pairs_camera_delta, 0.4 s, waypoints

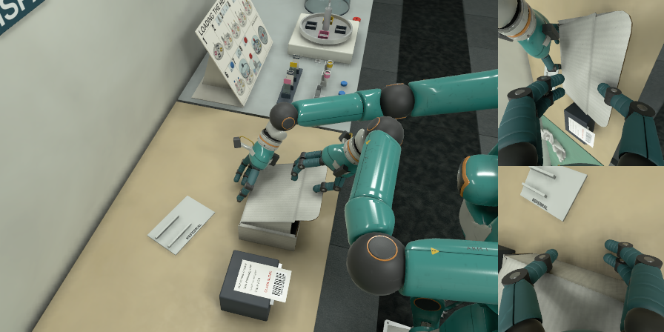R -22 59 1128, -46 78 43, -1 -49 87, 70, tips 0 -44 146, 12 43 147, -12 43 146. L 142 35 995, -56 42 72, 78 55 29, 49, tips 0 34 145, 12 -32 147, -12 -32 147. Base. Camera 925, 0 -66 -75

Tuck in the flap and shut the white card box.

R: position x=+0 y=+0 z=+0 grip=+1 thumb thumb_x=+0 thumb_y=+0 thumb_z=+0 index index_x=+0 index_y=+0 index_z=+0 middle middle_x=+0 middle_y=+0 middle_z=+0 | L: position x=+9 y=+13 z=+13 rotation rx=+0.0 ry=-1.0 rz=-0.4 grip=+1 thumb thumb_x=+0 thumb_y=+0 thumb_z=+1 index index_x=+0 index_y=+0 index_z=+0 middle middle_x=+0 middle_y=+0 middle_z=+0
